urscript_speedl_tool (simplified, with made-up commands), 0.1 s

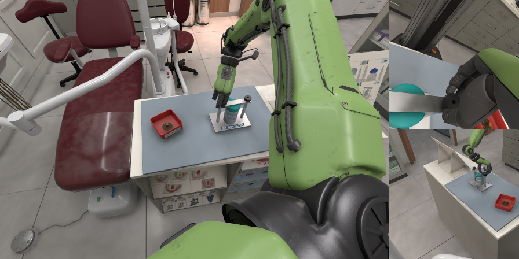R 106 482 487, -11 99 6, -26 3 -96, 21, tips 15 29 124, 24 64 125, 6 66 124, -10 40 65. Base. Camera 635, 0 81 59, 100 0 0

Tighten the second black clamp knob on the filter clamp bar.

speedl(in_tool([-0.002, -0.001, -0.006, 0.00, -0.01, 0.16]), a=5)
rq_move(246)
set_thumb([-0.002, -0.017, 0.005])
set_index([0.000, 0.000, 0.000])
set_middle([0.000, 0.000, 0.000])
set_ring([0.000, 0.000, 0.000])
set_base([0.000, 0.000, 0.00])
